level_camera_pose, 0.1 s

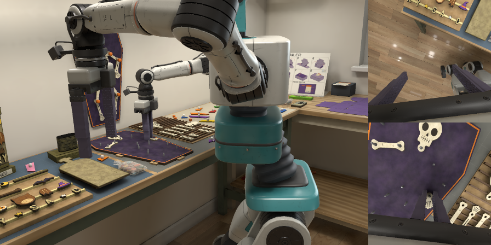R -169 456 1445, 0 100 0, 37 0 93, 17. L -196 241 743, 0 100 0, 18 0 98, 128. Base. Camera 478, -1 27 96, 100 4 0
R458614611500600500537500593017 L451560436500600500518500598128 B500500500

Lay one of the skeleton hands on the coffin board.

R458614611500600500538500593032
